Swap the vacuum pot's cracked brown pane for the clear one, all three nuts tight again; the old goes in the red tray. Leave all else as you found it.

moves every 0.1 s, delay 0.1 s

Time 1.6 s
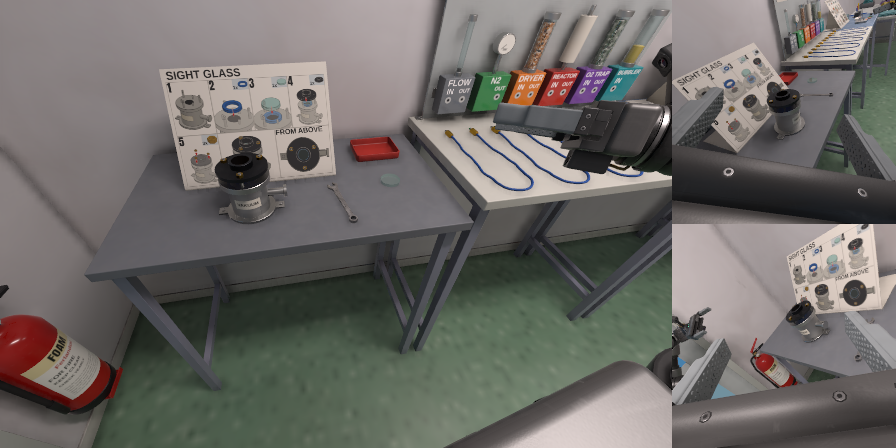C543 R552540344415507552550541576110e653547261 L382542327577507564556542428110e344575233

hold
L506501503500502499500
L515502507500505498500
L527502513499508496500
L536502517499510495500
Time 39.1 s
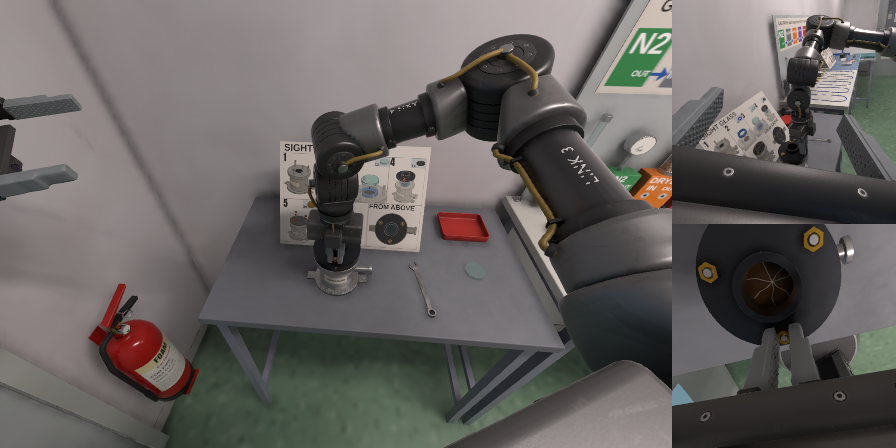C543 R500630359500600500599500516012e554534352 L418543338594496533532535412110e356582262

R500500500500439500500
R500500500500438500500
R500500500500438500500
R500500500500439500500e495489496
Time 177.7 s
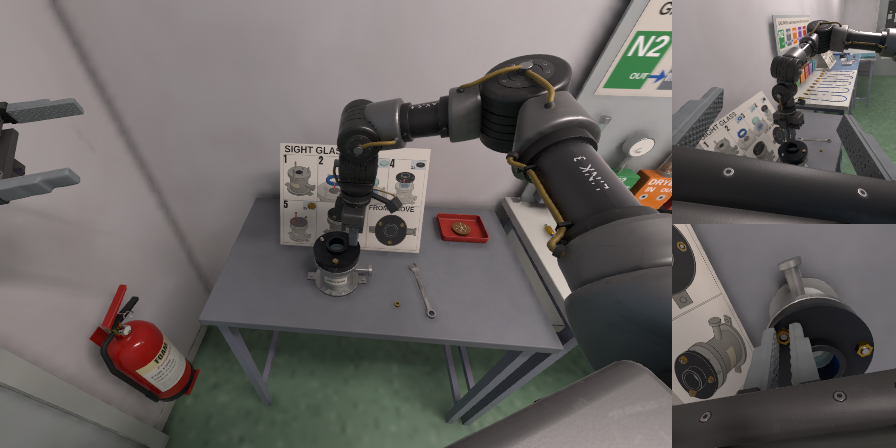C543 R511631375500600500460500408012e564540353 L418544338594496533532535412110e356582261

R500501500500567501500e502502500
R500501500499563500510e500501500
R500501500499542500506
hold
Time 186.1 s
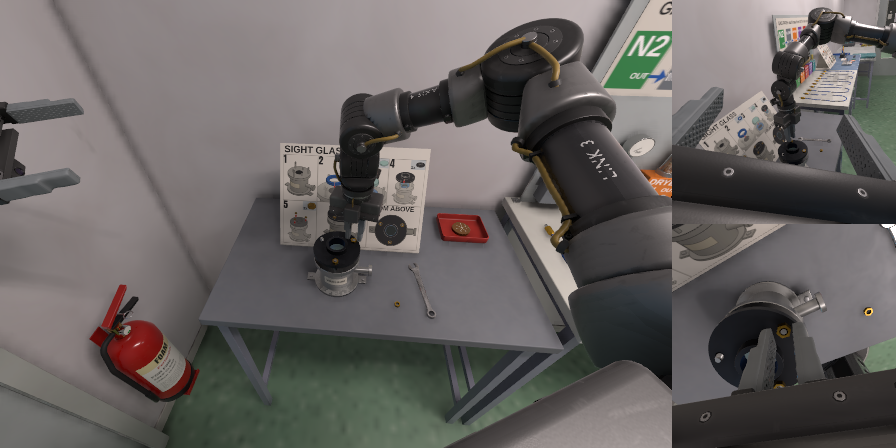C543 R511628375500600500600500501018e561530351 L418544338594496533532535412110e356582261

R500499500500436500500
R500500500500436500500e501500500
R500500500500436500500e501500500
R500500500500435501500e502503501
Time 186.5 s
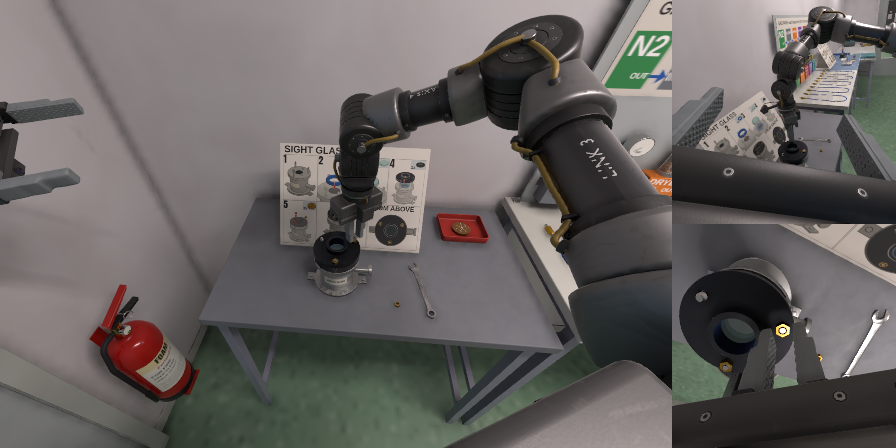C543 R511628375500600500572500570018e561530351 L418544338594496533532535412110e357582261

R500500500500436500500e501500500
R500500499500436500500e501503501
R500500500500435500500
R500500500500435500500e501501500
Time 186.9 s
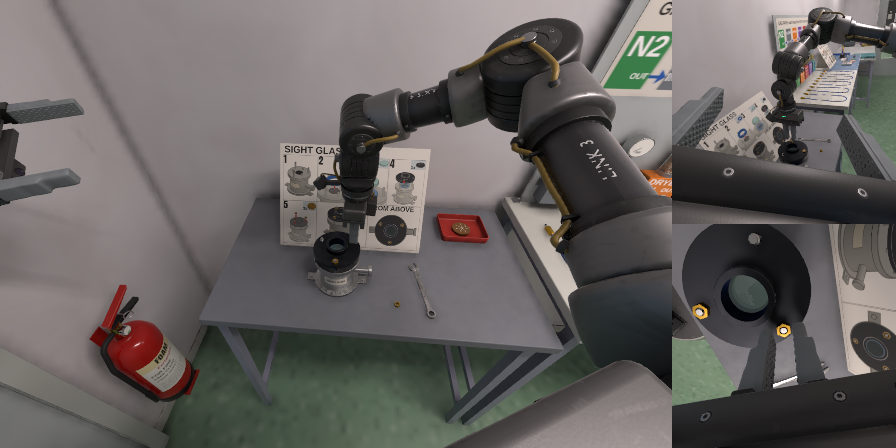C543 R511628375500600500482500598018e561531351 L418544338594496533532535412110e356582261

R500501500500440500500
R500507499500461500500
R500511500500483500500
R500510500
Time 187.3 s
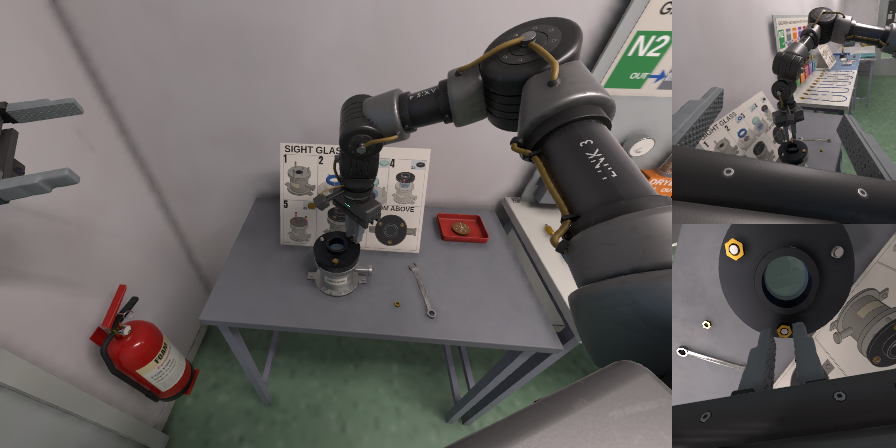C543 R511629375500600500432500573018e560531351 L418544338594496533532535412110e356582262

hold
hold
hold
hold
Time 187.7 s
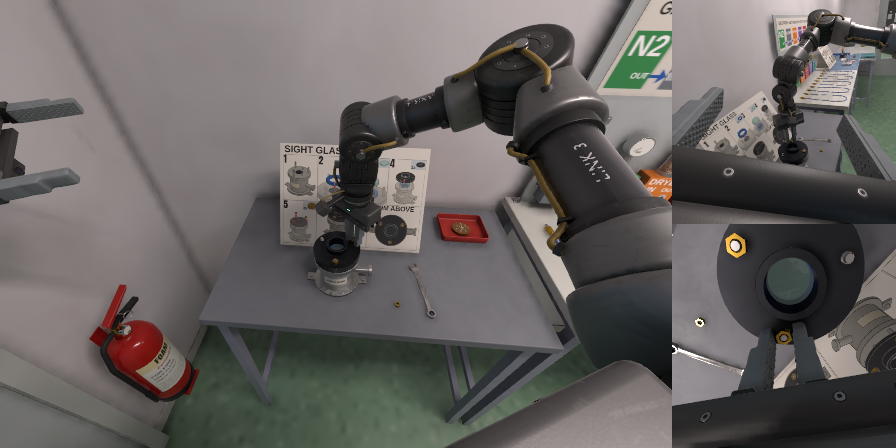C543 R511631375500600500431500573018e560532351 L418544338594496533532535412110e356582262

hold
R500500500500500500491
hold
hold
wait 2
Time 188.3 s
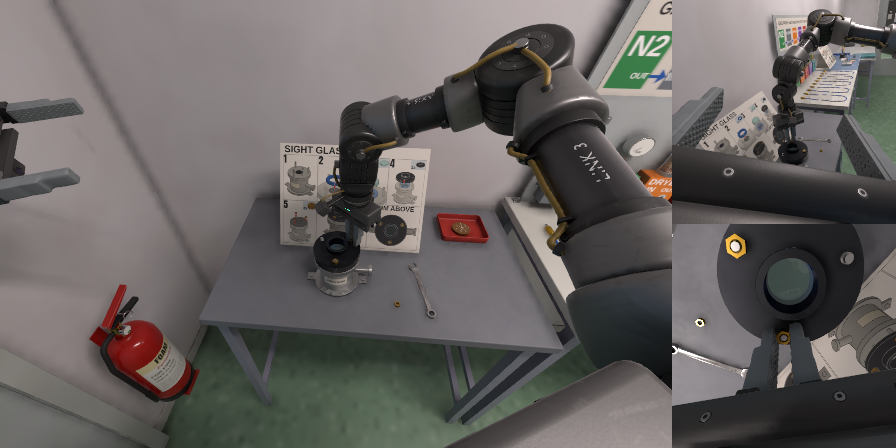C543 R511631375500600500431500573012e560532351 L418544338594496533532535412110e356582261

hold
R500500499500512500500
R500500500500534500500
R500500500500552500500
R500500500500560500500
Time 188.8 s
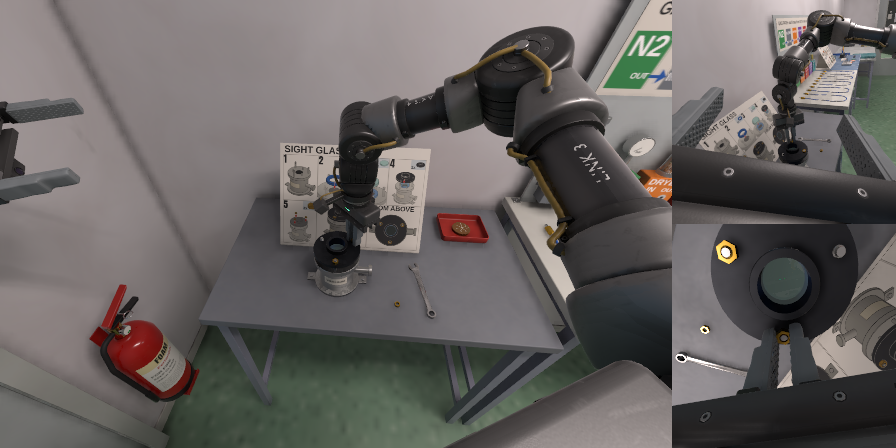C543 R511631375500600500454500589012e561534352 L418544338594496533532535412110e356582261

R500500500500561501500
R500500500500560501500
R500500500500560500500e504509502
R500500500500560500500
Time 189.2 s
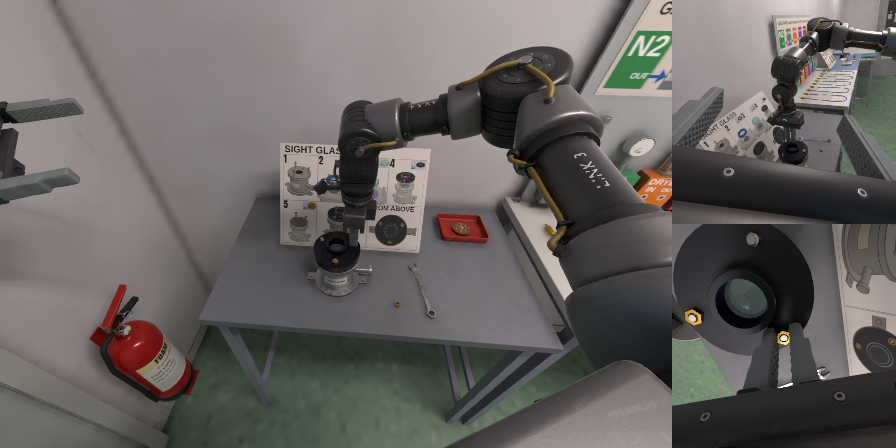C543 R511631375500600500543500590012e563539353 L418544338594496533532535412110e356582261

R500500500500560500500e502501500
R500500500500560500500
R500500500500560500500e501501500
R500500500500560500500e500499500
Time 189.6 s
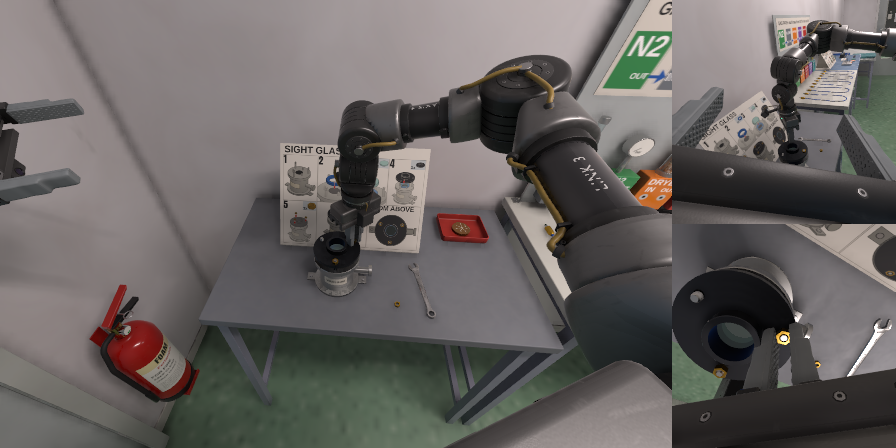C543 R511631375500600500592500539012e564541353 L418544338594496533532535412110e357582262

R500500500500560500500
R500500500500560500500e498499500
R500500500500560500500e499500500
R500500500500560500500e498499500
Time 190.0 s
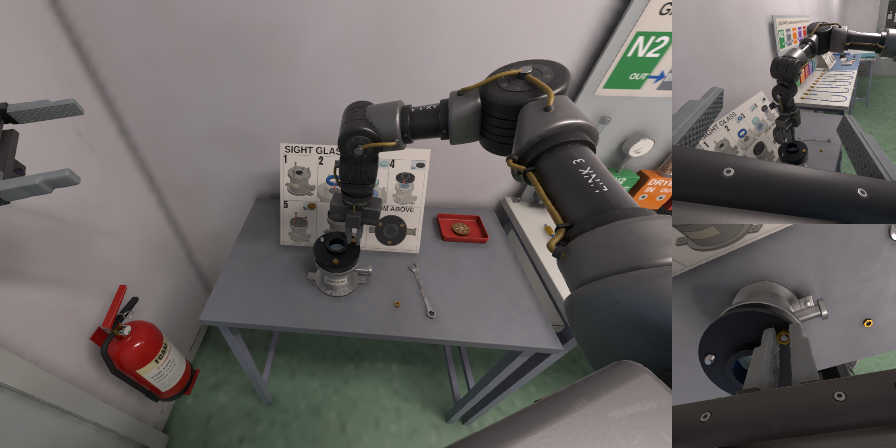C543 R511632375500600500587500451012e564540353 L418544338594496533532535412110e356582261

R500500500500560500500e499500500
R500500500500560500500e500500500
R500500500500561500500e499499500
R500500500500560500500e500500500
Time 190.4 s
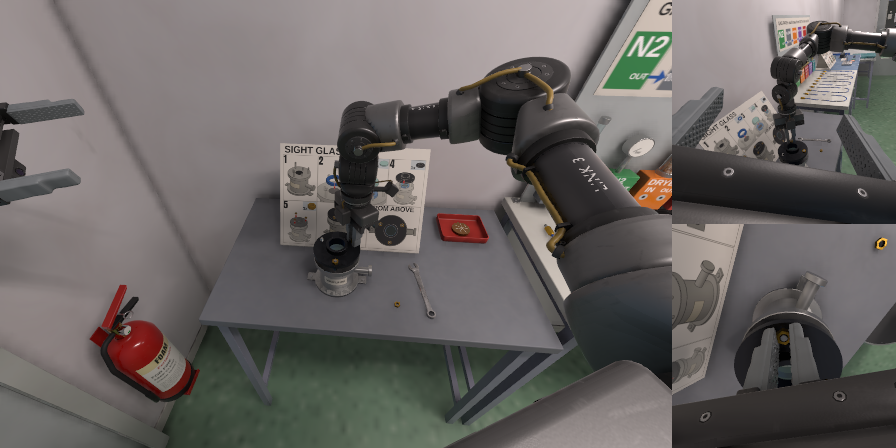C543 R511632375500600500523500403012e564541353 L418544338594496533532535412110e356582261

R500500500500560500500e500500500
R500500500500560500500e499501500
R500500500500560500500e501501500
R500500500500561500500e500499500
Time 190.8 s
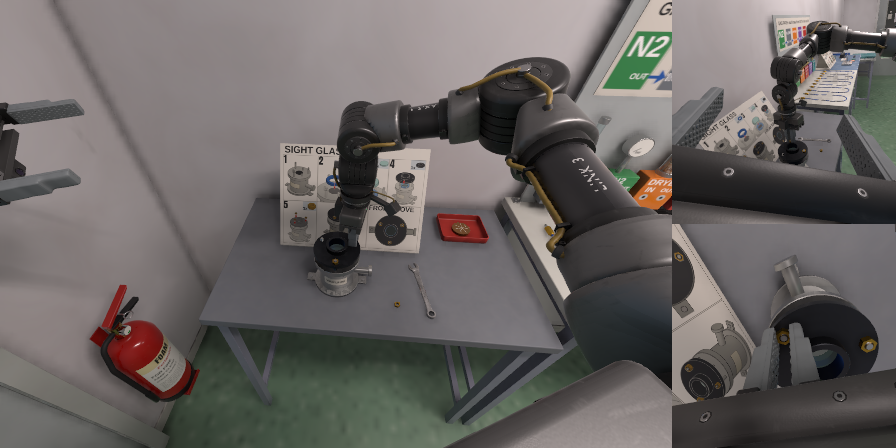C543 R511632375500600500454500411012e563541353 L418544338594496533532535412110e356582261

R500500500500548501506
R500500500500527500500e500499500
hold
R500500500500501500500
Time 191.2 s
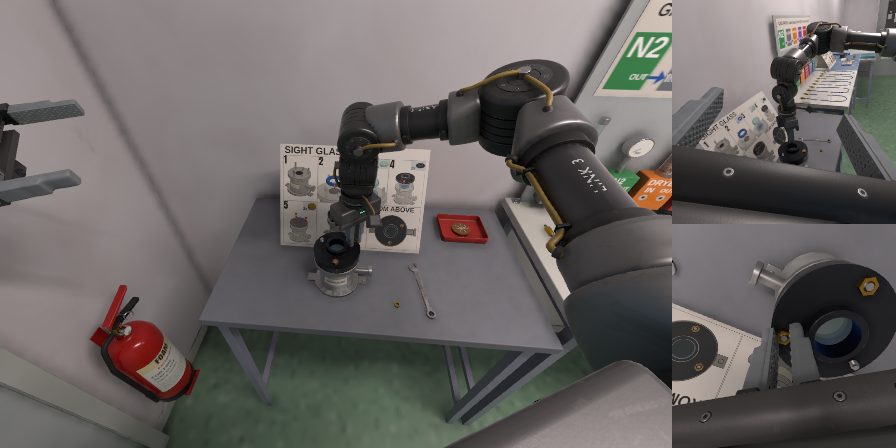C543 R511632375500600500415500448018e563541353 L418545338594496533532535412110e356583261

R501496500500491500500
R502489500500474500500
R502487500500457500500e500482496
R501492500500444500500e498483496
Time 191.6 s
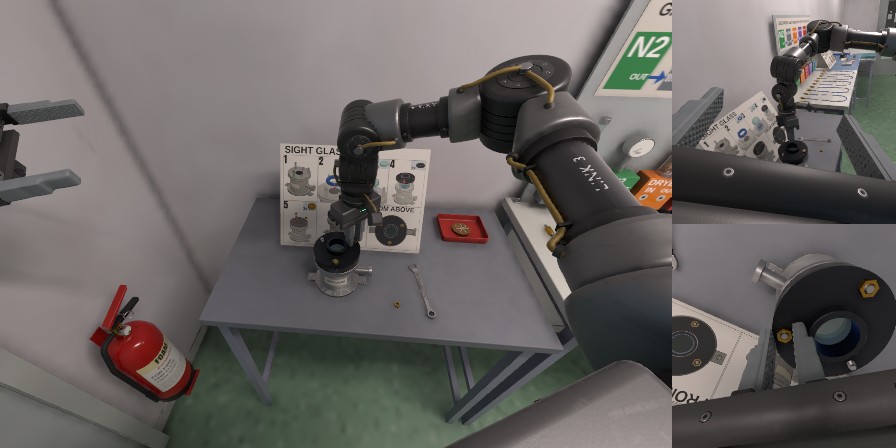C543 R512630375500600500428500431018e564537352 L418545338594496533532535412110e356583261

R500498500500437500500e495487497
R500500500500434500500
R500499500500434500500
R500500499500434500500
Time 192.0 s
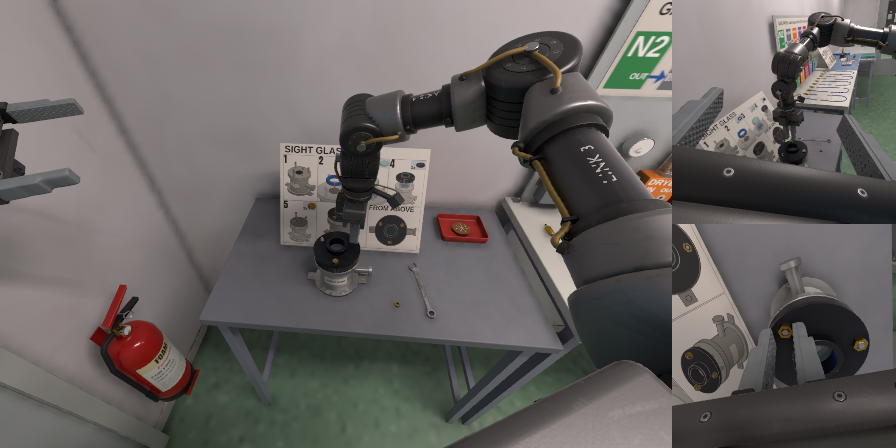C543 R512628375500600500515500401018e562532351 L418544338594496533532535412110e357582261

R500499499500435500500
R499500500500434500500e498497499
R499500500500435500500e499501500
R499500500500434500500e500503501
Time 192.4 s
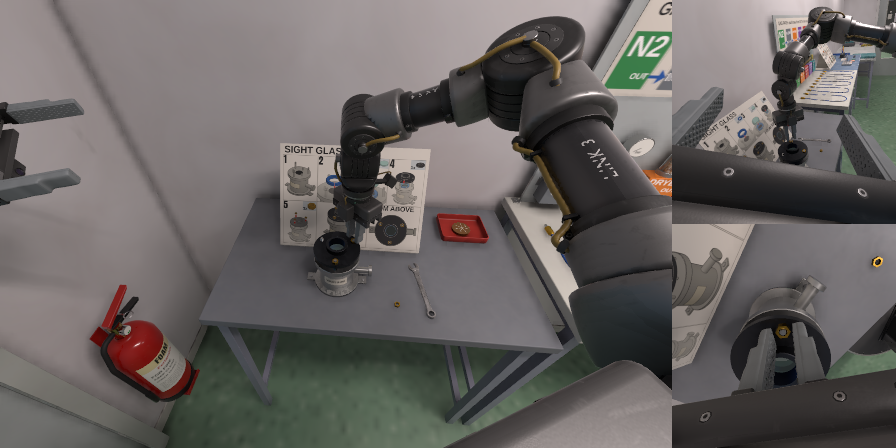C543 R511628375500600500586500449018e561531351 L418544338594496533532535412110e357582262

R500500500500434500500
R500500500500434500500e500499500
R500500499500434500500e501501500
R500500499500434500500
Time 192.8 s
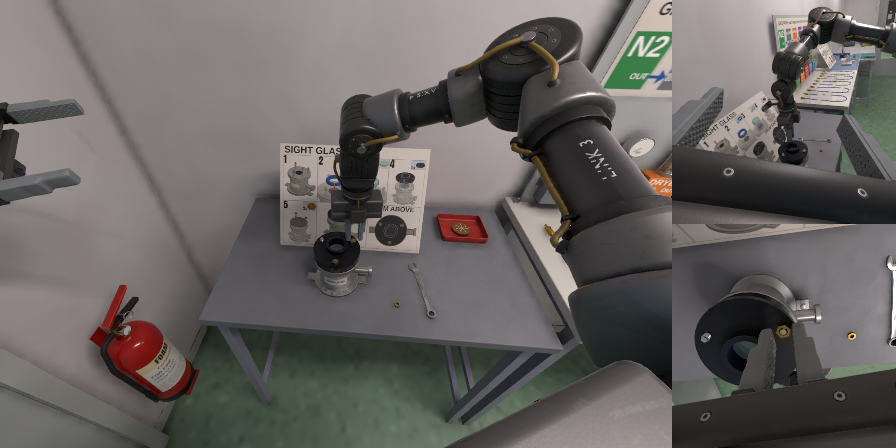C543 R511628375500600500597500525018e561531351 L418544338594496533532535412110e356583261

R501500500500434500500e501501500
R500499500500434500500
R500500500500439501500e503503501
R500500500500446500500
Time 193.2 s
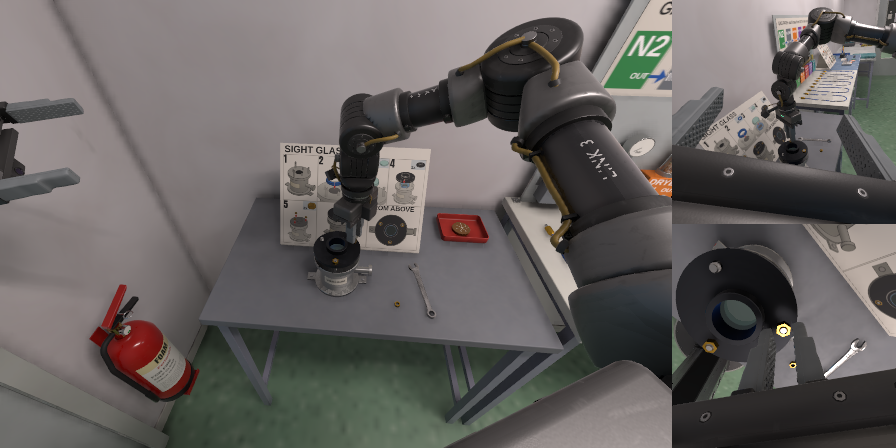C543 R511628375500600500532500595018e561530351 L418544338594496533532535412110e356582261

R500504500500461500500
R500510500500480500500
R500512499
hold
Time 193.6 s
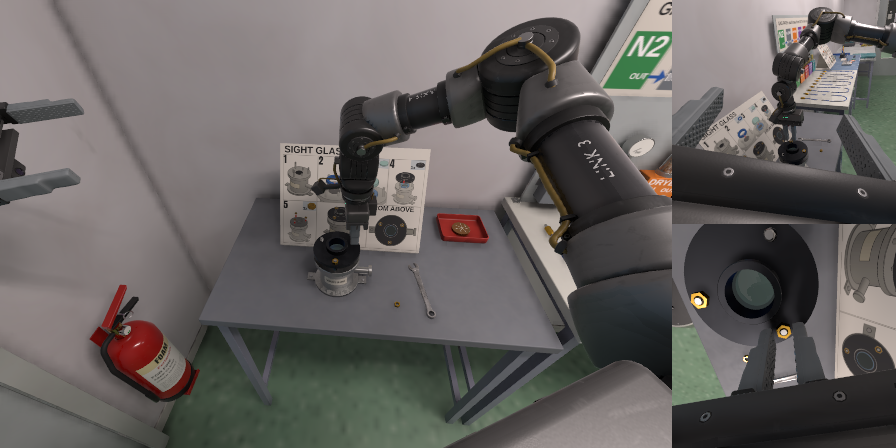C543 R511631375500600500497500600018e560532351 L418544338594496533532535412110e357582262

R500502500
hold
hold
R500500500500500500491
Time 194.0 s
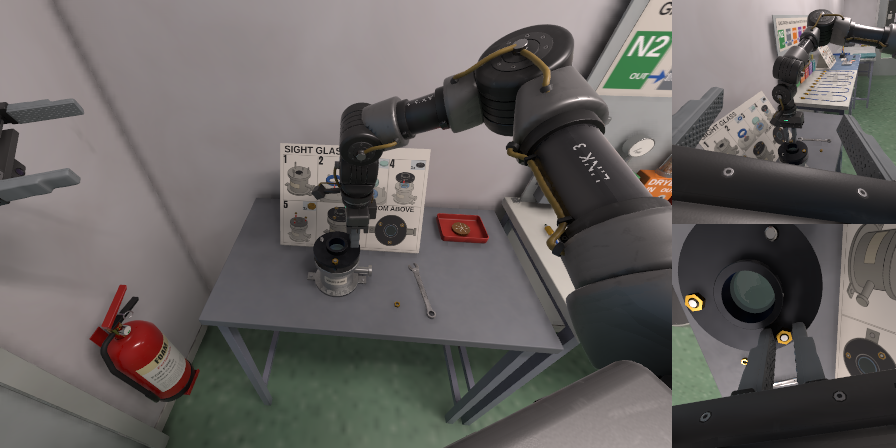C543 R511632375500600500498500600018e560532351 L418544338594496533532535412110e356582261

hold
R500500500
hold
R500500500500504500500
R500500500500524500500
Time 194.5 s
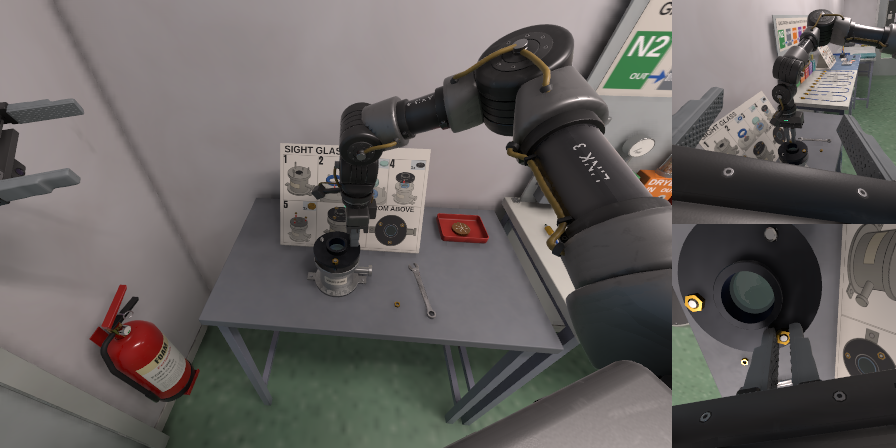C543 R511632375500600500498500600012e560532351 L418544338594496533532535412110e356582261

R500500500500546500500
R500500500500560500500
R500500500500563500500
R500500500500564500500
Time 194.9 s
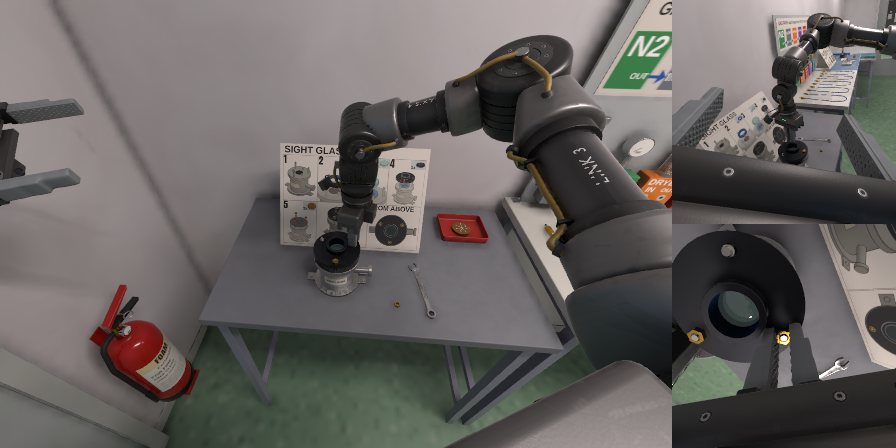C543 R511632375500600500556500583012e562537352 L418544338594496533532535412110e356582261

R500500500500565500500e504510502
R500500500500564500500
R500500500500564500500e500505501
R500500500500564500500e500501500
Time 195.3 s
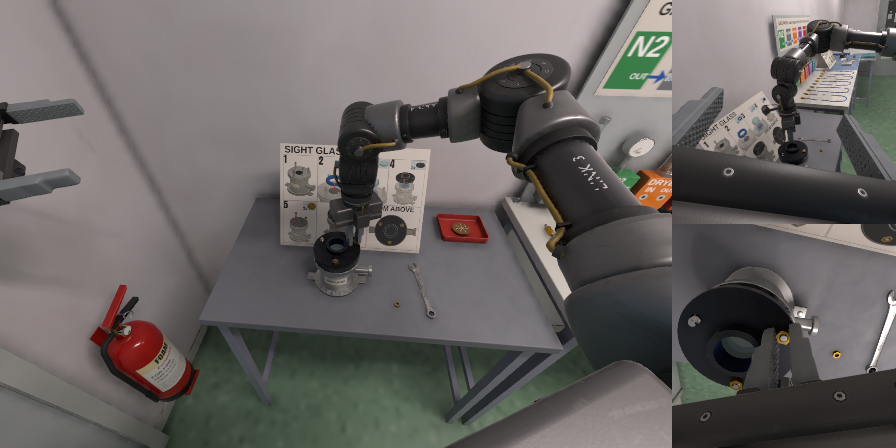C543 R511632375500600500599500511012e564541353 L418544338594496533532535412110e356582261

R500500500500564500500e500500500
R500500500500565500500e499500500
R501500500500564500500
R501500500500563500500e498499500
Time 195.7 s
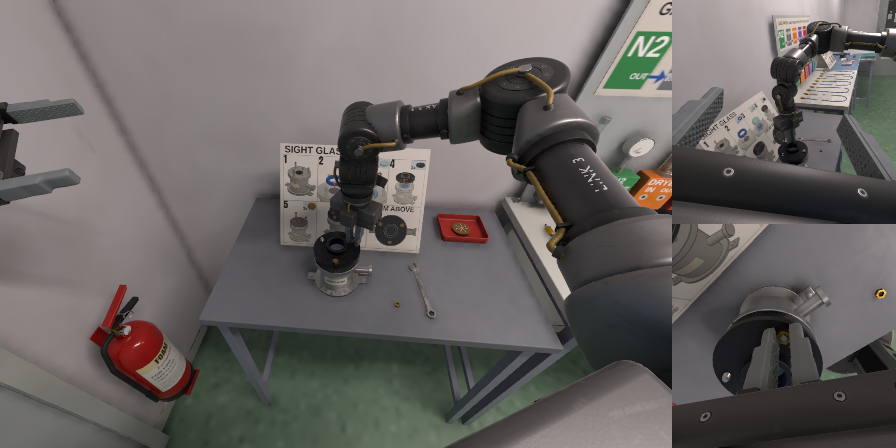C543 R511632375500600500572500431012e564541353 L418544338594496533532535412110e356582261

R501500500500564500500
R501500500500564500500e499495499
R501500500500561500500
R501500500500540500500
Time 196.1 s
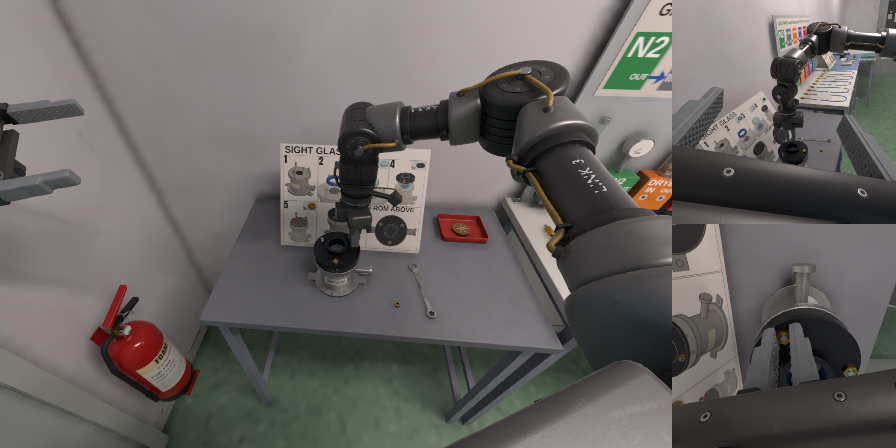C543 R511632375500600500485500401012e564540353 L418544338594496533532535412110e357582261

R501500500500518500500
hold
hold
R501500500500500500510
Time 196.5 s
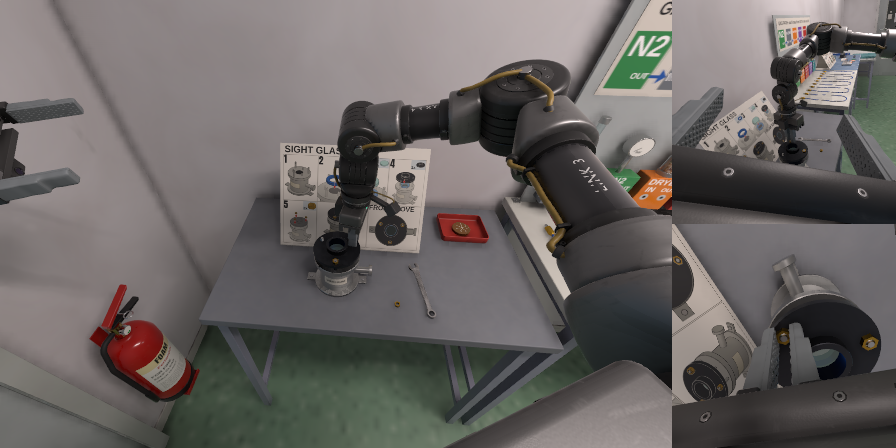C543 R511632375500600500470500405012e564541353 L418544338594496533532535412110e357582261

R501500500500500500506e499495499
Re498495499
hold
R499498499
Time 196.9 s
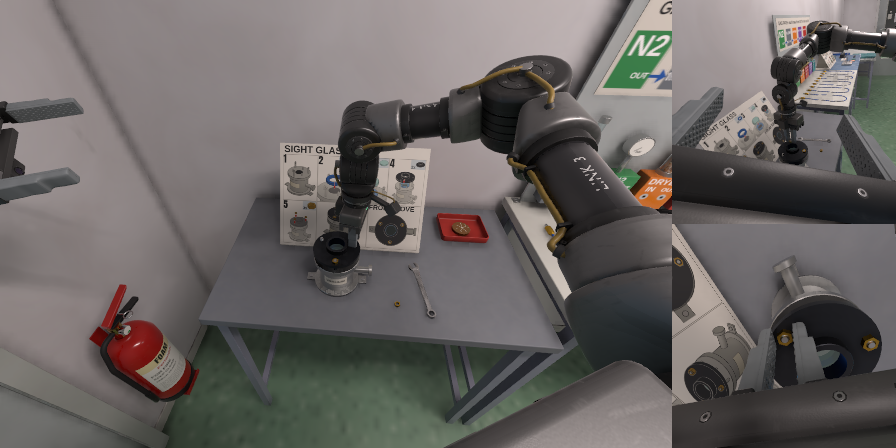C543 R511632375500600500469500405018e564540353 L418544338594496533532535412110e356582262

R499491499
R500482499500499500500
R505476496500494500500e505481496
R512478490500486500503e513474493
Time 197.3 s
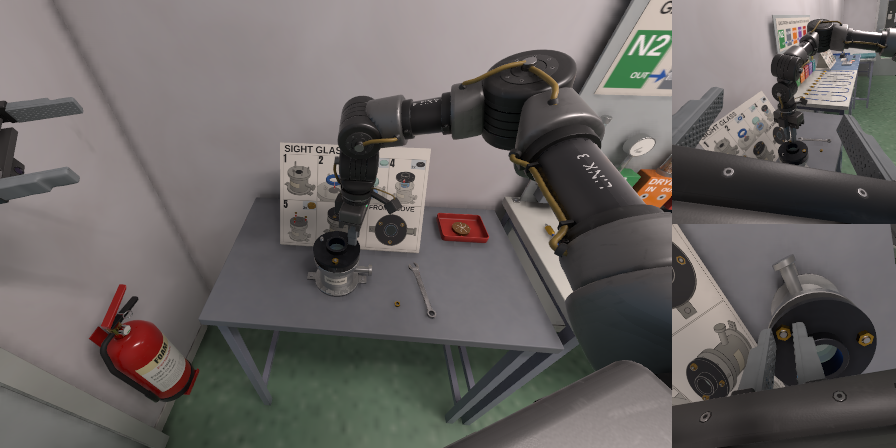C543 R511627375500600500471500404018e565536352 L418544338594496533532535412110e357582261

R522492480500472500500e523480493
R531509472500459500506
R534521470500451500500
R532526472499448500509
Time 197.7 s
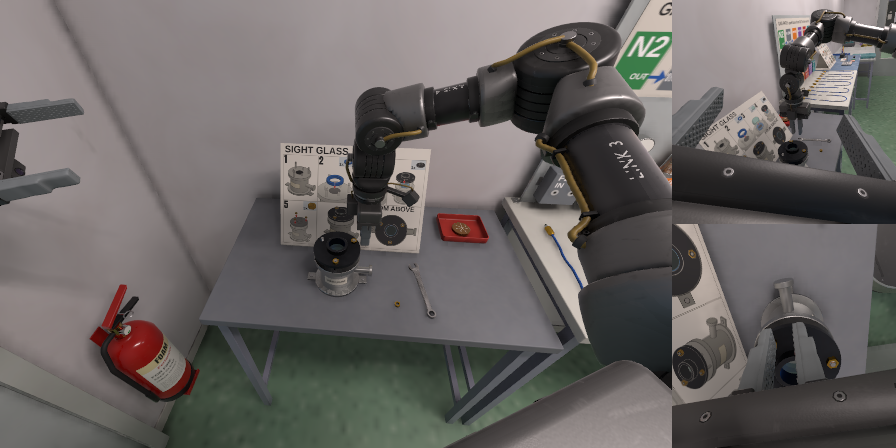C543 R521626367500600501512501401018e576532350 L418544338594496533532535412110e357582262

R529530474499446500500e523511498
R526531476500446500505e520516499
R524534477500447500500e521525500
R523537478500447500500e520532500
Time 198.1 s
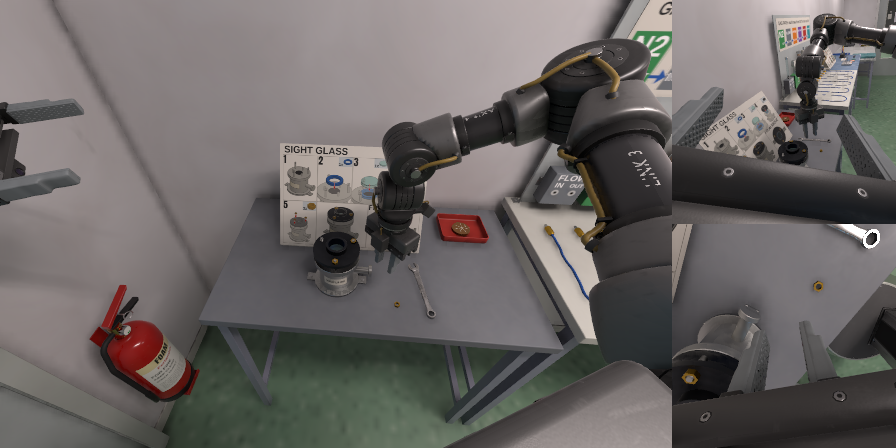C543 R531638357500600500575500434030e585539349 L418545338594496533532535412110e357583261

R520541483500452500500e518538500
R515541487500458500500e513537500
R509534492500470500500e505527501
R504524496500481500500e501517501
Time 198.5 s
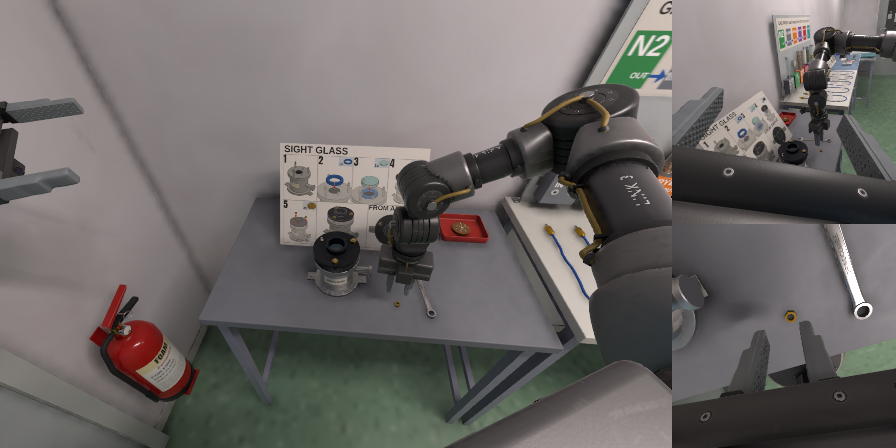C543 R538653350500600499600500490030e589551349 L418543338594496533532535412110e356582262

R501512499501491500500
R501506499
hold
hold
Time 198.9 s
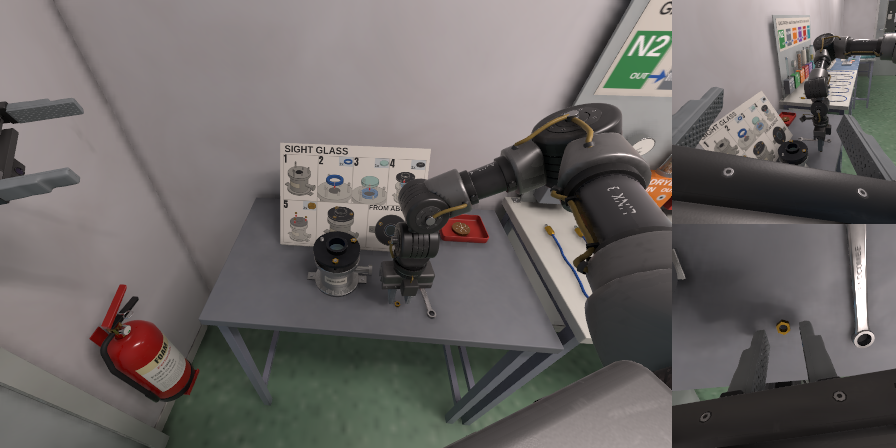C543 R539658350500600500600500502030e589554350 L418544338594496533532535412110e356582262

R500505500500499500494
R499511499500498500500
R499513499
R499511500
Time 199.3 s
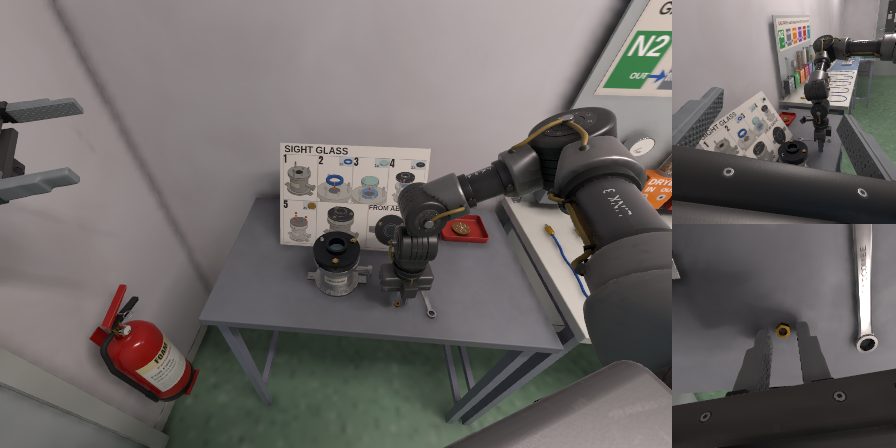C543 R539662349500600500600500504024e589557350 L418544338594496533532535412110e356582262

R500506500
hold
hold
hold
R500500500500500500485
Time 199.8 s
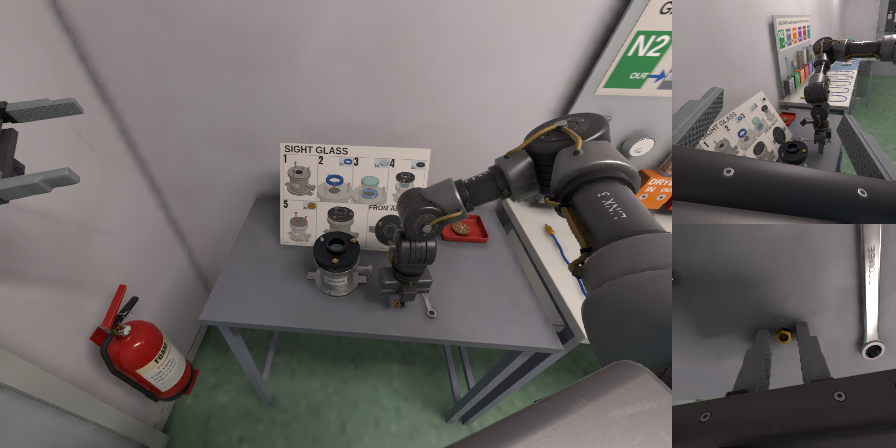C543 R539663349500600500600500504024e588558350 L418544338594496533532535412110e356582262

hold
hold
hold
hold
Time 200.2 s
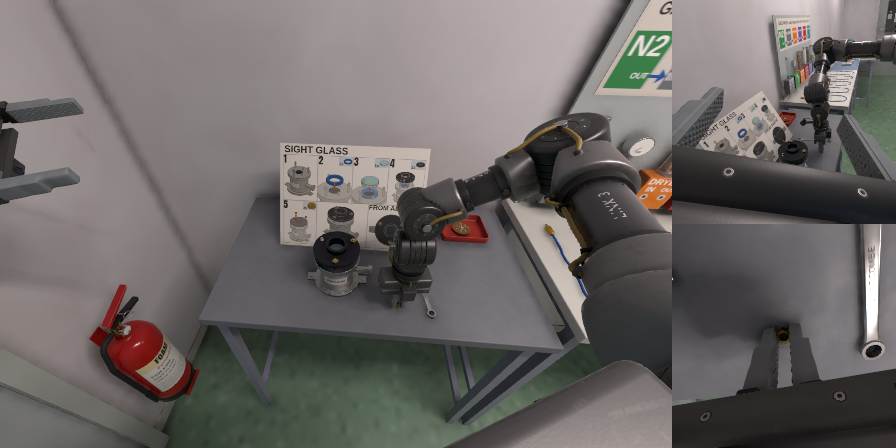C543 R539663349500600500600500504012e588558350 L418544338594496533532535412110e356582262

hold
R499490501500495500500
R497477502500487500500
R489462506500474500500
R481454510500462500500e486462501
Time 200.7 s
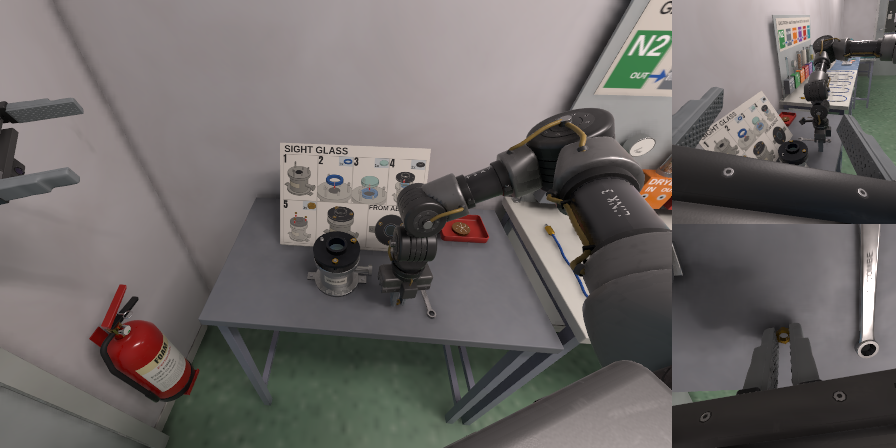C543 R538657350500600500599500515012e588552350 L418544338594496533532535412110e356582261

R473452515500452500500
R468455518500446500500
R465460520500443499500
R463463522500441500500e464470501
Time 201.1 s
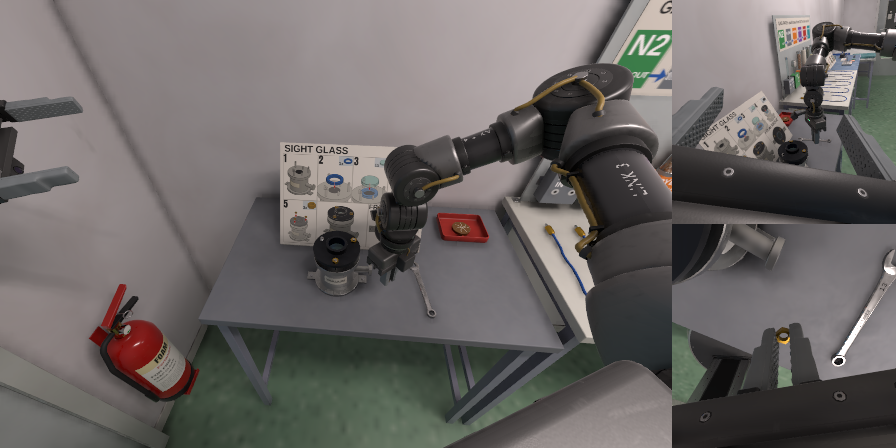C543 R528639356500600500569500573012e579537351 L418544338594496533532535412110e357582262

R462466522500442500500e461470499
R461469523500443500500
R457471524500442500500
R455473526500443500500
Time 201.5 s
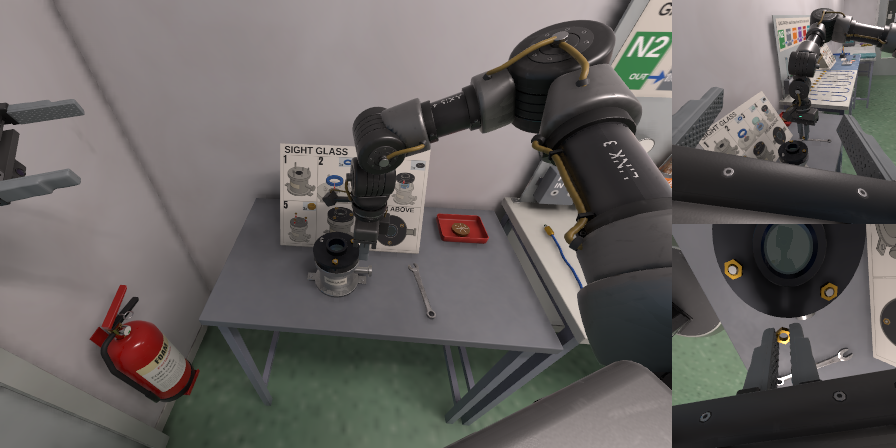C543 R512627365500600500497500600012e563527350 L418544338594496533532535412110e356583261

R454480527500449500500
R455486526501455500500e450497494
R466499519501468500500e462506497
R481511511500480500500
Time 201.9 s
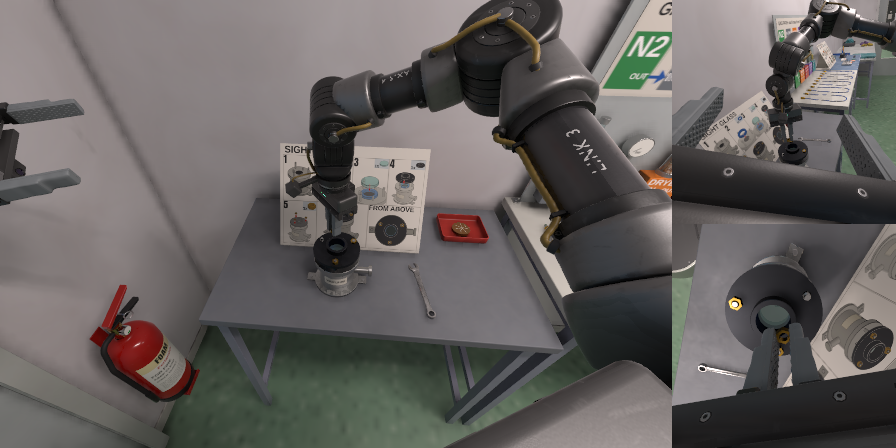C543 R495619375500600500436500576012e544525348 L418544338594496533532535412110e357582261

R494519505500491500500
R499519502
R501516500
R500513499
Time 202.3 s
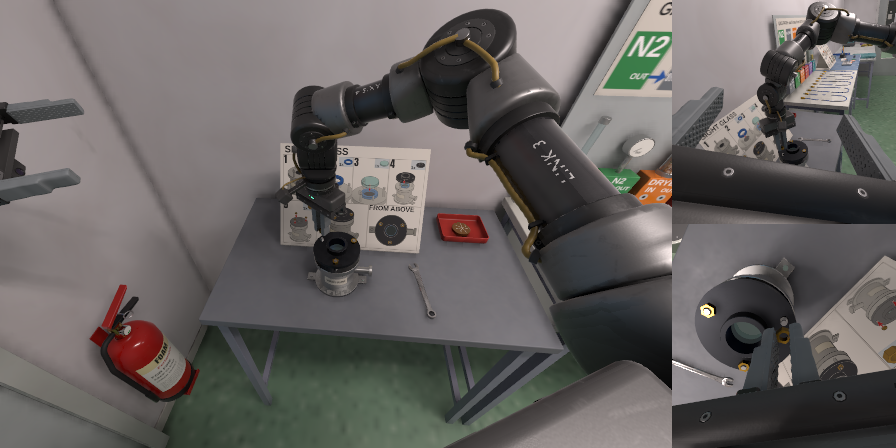C543 R491626377500600500427500568012e540530349 L418544338594496533532535412110e356582261

R499511499
R500509500
R500507501
R501507500
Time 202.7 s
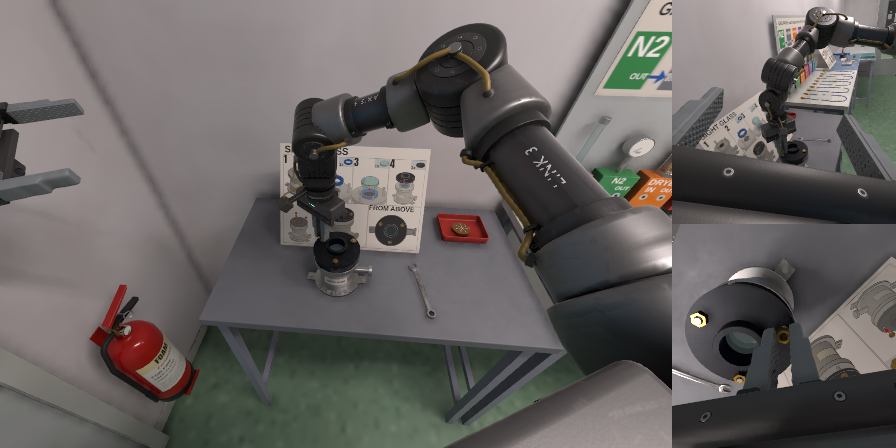C543 R492630377500600500427500568012e540533350 L418544338594496533532535412110e357582261

hold
hold
hold
R500502500500523500500
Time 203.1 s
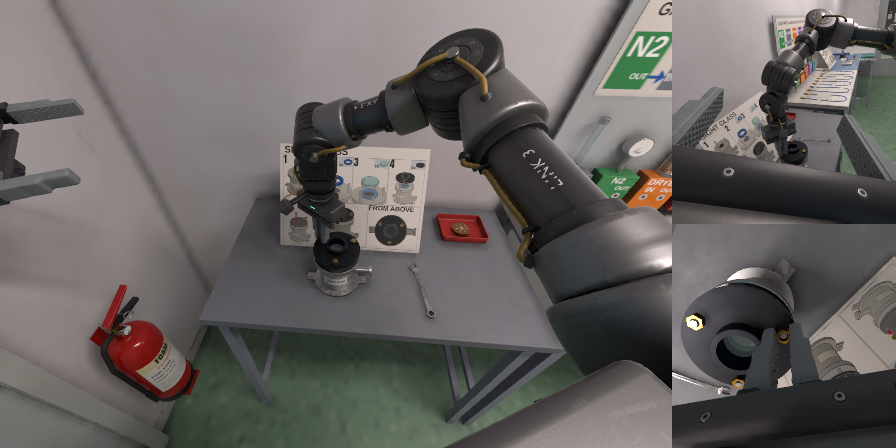C543 R491631377500600500428500569012e540533350 L418544338594496533532535412110e357582262

R501502500500546501500
R501502499500561501500
R501502499500562500500
R500502499500562500500
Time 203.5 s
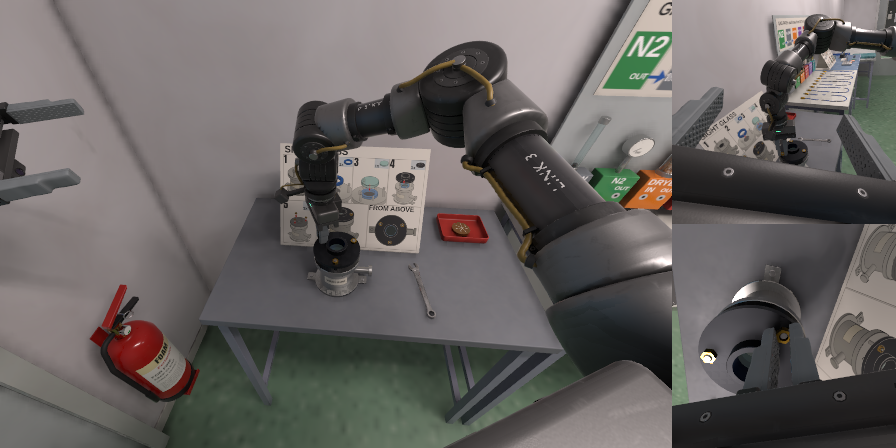C543 R492631377500600500488500599012e543538351 L418544338594496533532535412110e356582261

R500502499500562500500
R500502499499562500500e502509502
R500502499499562500500e501505501
R500502499500561500500e500500500
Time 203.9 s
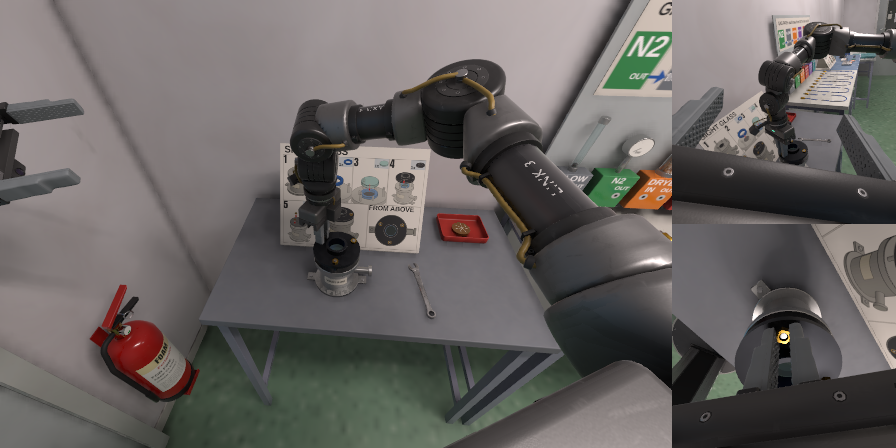C543 R491631377500600500573500569012e544541352 L418544338594496533532535412110e356582262

R500502499500562500500
R500502499500563500500e500501500
R500502499500563500500e499501500
R500502500500562500500e497498499
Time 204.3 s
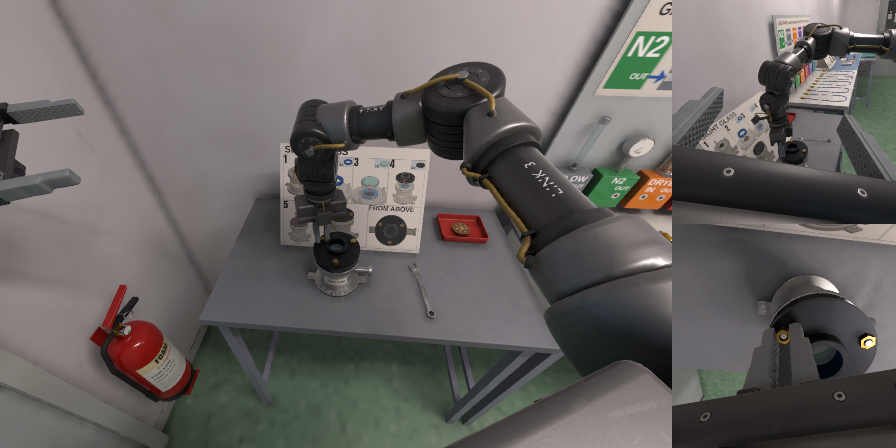C543 R491631377500600501600500492012e544541352 L418544338594496533532535412110e356582262

R499502500499562500500
R499502500499562500500e499502500
R499502500500562500500e499500500
R500502500500562500500e499499500
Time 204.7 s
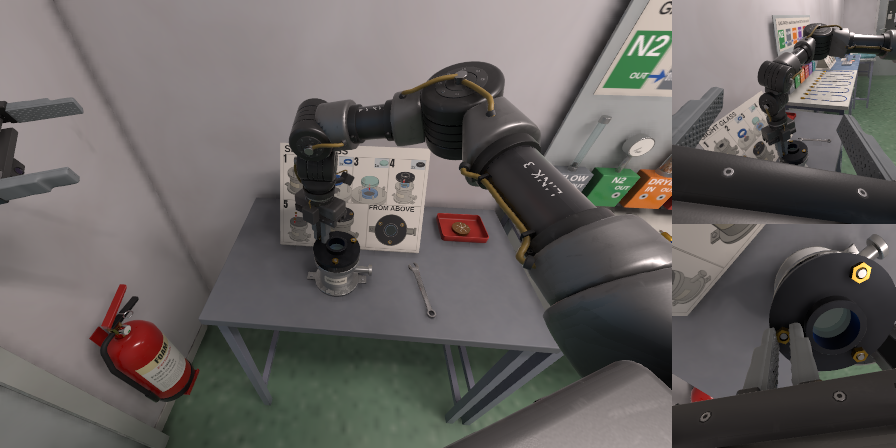C543 R491631377500600500569500428012e543541352 L418544338594496533532535412110e356582262

R500502500500563500500e500500500
R500502500500562500500e500501500
R500502500500562500500e499501500
R500502500500562501500e500503501
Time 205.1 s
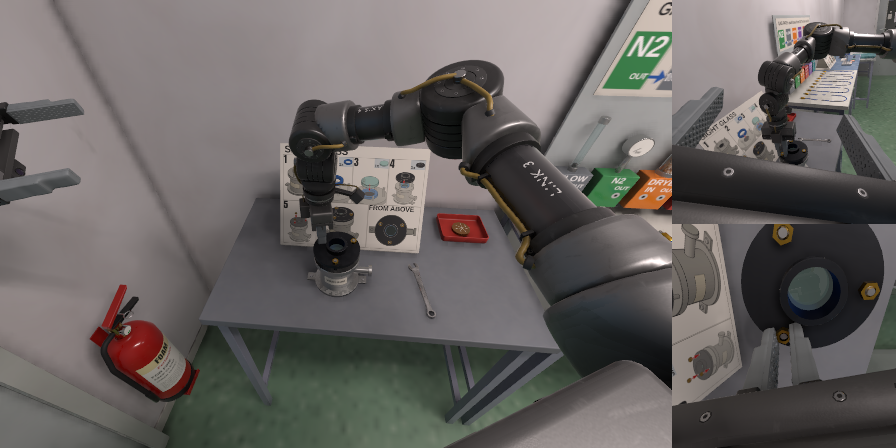C543 R491631377500600500493501400012e543541352 L418544338594496533532535412110e356582262

R500502500500562501500e499500500
R500502500499562501500e500500500
R500502500499559500506e499502500
R500502500499540500500
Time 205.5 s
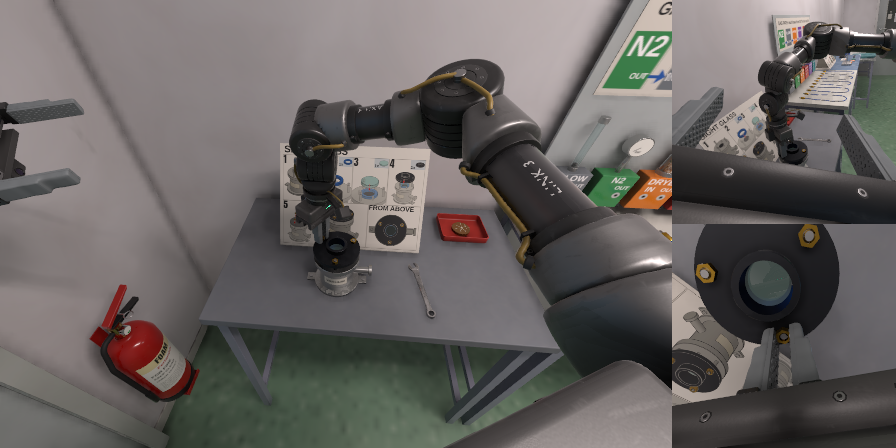C543 R491631377500600500417500444015e543541352 L418544338594496533532535412110e356582262

R500502500500517500500
hold
R500498500500497500500
R500493499500476500500
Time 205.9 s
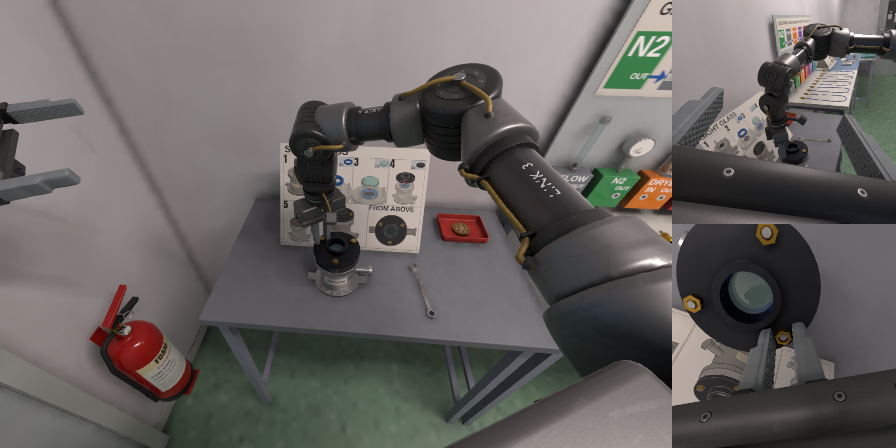C543 R491631377500600500416500447018e543542352 L418544338594496533532535412110e356582261

R500488499500453500500e499481496
R501489499500439500500e497478495
R501494500500436500500e496481495
R500499500500436500500e495485495
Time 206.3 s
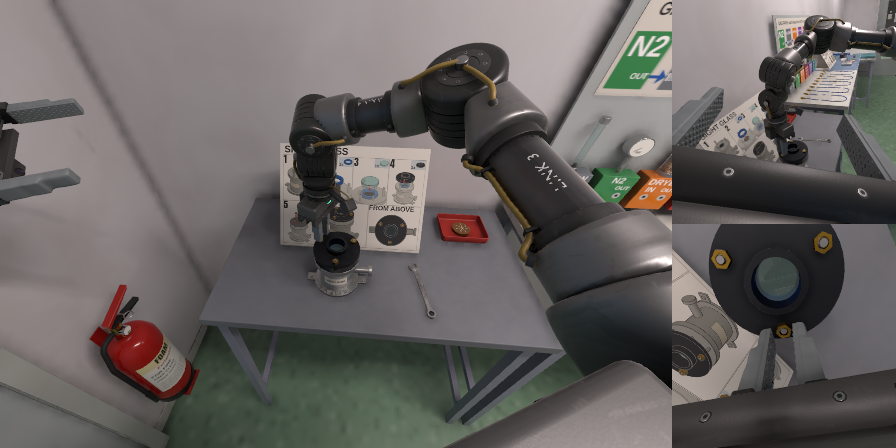C543 R491628377500600500469500405018e542535351 L418544338594496533532535412110e357582262

R500500500500435500500
R500500500500436500500e498494498
R500500500500436500500e501499500
R501500500500436500500
